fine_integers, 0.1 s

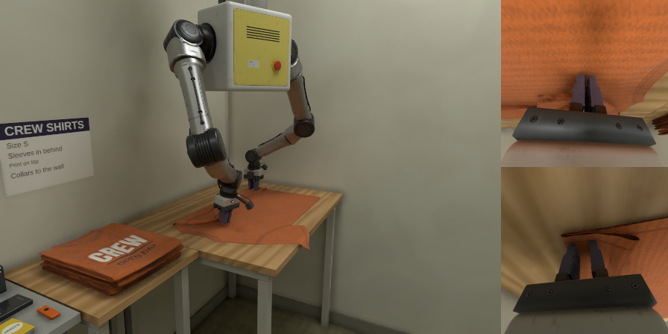R 342 -359 797, 0 0 -100, -94 -35 0, 20. L 47 70 808, 16 7 -99, -13 99 4, 5. Base. Camera -979 863 1302, 72 -66 -21, -67 -74 1
34229,-35883,79686,-25787,17925,-5,1971,4671,6984,80813,-1959,29700,822,500,0,0,0

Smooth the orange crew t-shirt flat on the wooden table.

34142,-35915,79515,-25787,17936,1,1995,3938,6290,80818,-1949,29705,813,144,-1,25,0
